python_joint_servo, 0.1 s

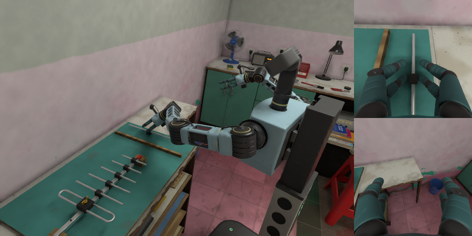R joints -24 69 47 130 61 -63 117, 502 -403 290, 87 0 -50, 0 -100 0, 112, tips 19 -66 131, 19 66 131, -19 66 131, -19 -66 131. L joints 75 10 -86 58 -146 67 -14, 704 90 66, 67 19 -72, 28 -96 0, 26, tips 19 21 131, 19 -21 131, -19 -21 131, -19 21 131. Torso joints 611. Base. Camera -201 963 804, 55 -69 -47, -75 -65 9
right.servo_j([-0.424, 1.207, 0.814, 2.271, 1.073, -1.101, 2.037])
right.gripper.move(0.112)
right.move_thumb(0.019, -0.066, 0.131)
right.move_index(0.019, 0.066, 0.131)
right.move_middle(-0.019, 0.066, 0.131)
right.move_ring(-0.019, -0.066, 0.131)
left.servo_j([1.306, 0.174, -1.506, 1.016, -2.550, 1.177, -0.241])
left.gripper.move(0.026)
left.move_thumb(0.019, 0.021, 0.131)
left.move_index(0.019, -0.021, 0.131)
left.move_middle(-0.019, -0.021, 0.131)
left.move_ring(-0.019, 0.021, 0.131)
torso.move(0.611)
base.move(0.000, 0.000, 0.000)

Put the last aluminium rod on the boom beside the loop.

right.servo_j([-0.423, 1.208, 0.815, 2.270, 1.075, -1.102, 2.037])
left.servo_j([1.297, 0.166, -1.524, 0.996, -2.551, 1.154, -0.230])
left.gripper.move(0.027)
left.move_index(0.019, -0.022, 0.131)
left.move_middle(-0.019, -0.022, 0.131)
